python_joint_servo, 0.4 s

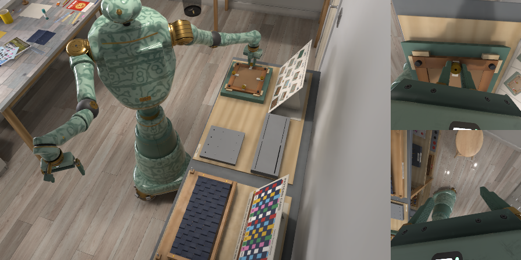R joints 75 -3 37 55 68 160 78, 576 -360 402, 0 1 -100, 0 -100 -1, 110. L joints -37 34 86 41 69 -91 67, -176 711 86, -1 0 -100, 68 73 0, 23. Torso joints 490. Base. Camera 1354 41 1510, -61 10 -79, 24 97 -6
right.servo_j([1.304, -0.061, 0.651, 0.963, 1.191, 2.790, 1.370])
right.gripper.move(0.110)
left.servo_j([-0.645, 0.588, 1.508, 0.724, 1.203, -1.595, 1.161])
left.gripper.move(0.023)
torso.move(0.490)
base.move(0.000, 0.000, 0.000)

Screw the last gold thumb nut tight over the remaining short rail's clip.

right.servo_j([1.304, -0.061, 0.653, 0.965, 1.190, 2.790, 1.367])
left.servo_j([-0.692, 0.585, 1.429, 0.732, 1.287, -1.569, 0.211])
left.gripper.move(0.015)
